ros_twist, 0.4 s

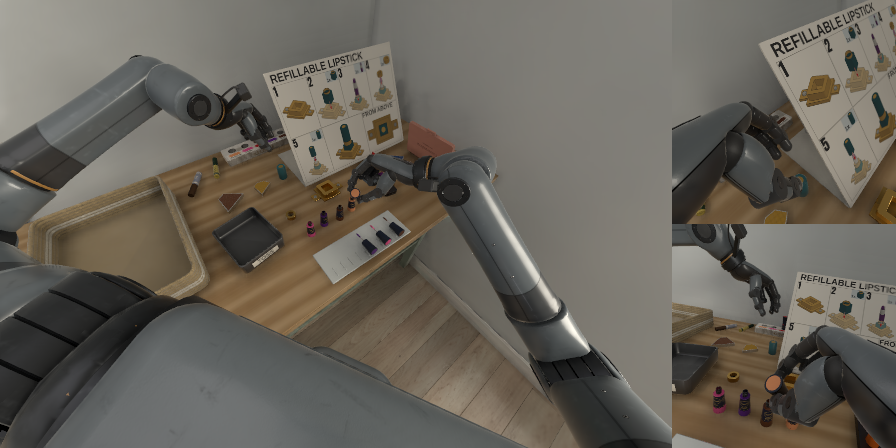R 472 113 121, -27 52 -81, 60 75 29, 6, tips 16 31 123, 25 62 125, 6 45 64, -14 43 57. L 533 384 150, 25 -34 -91, -85 -53 -4, 33, tips 17 -22 123, 26 -72 124, 6 -71 124, -13 -40 66. Base. Head 22 54. Camera 117 27 493, 55 22 -81, 37 -93 0

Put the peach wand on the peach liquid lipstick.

right_twist: {linear: {x: 0.069, y: 0.026, z: 0.001}, angular: {x: 0.04, y: 0.75, z: -0.69}}
right_gripper: {position: 0.000}
right_thumb: {thumb_x: 0.002, thumb_y: 0.006, thumb_z: -0.002}
right_index: {index_x: 0.000, index_y: -0.007, index_z: -0.002}
right_middle: {middle_x: 0.000, middle_y: 0.000, middle_z: 0.000}
right_ring: {ring_x: 0.000, ring_y: 0.000, ring_z: 0.000}
left_twist: {linear: {x: 0.019, y: -0.203, z: -0.036}, angular: {x: -0.03, y: 0.00, z: -0.52}}
left_gripper: {position: 0.033}
left_thumb: {thumb_x: 0.000, thumb_y: 0.000, thumb_z: 0.000}
left_index: {index_x: 0.000, index_y: 0.000, index_z: 0.000}
left_middle: {middle_x: 0.000, middle_y: 0.000, middle_z: 0.000}
left_ring: {ring_x: 0.000, ring_y: 0.000, ring_z: 0.000}
cmd_vel: {linear: {x: 0.000, y: 0.000}, angular: {z: 0.000}}
head: {pan: 0.00, tilt: 0.00}
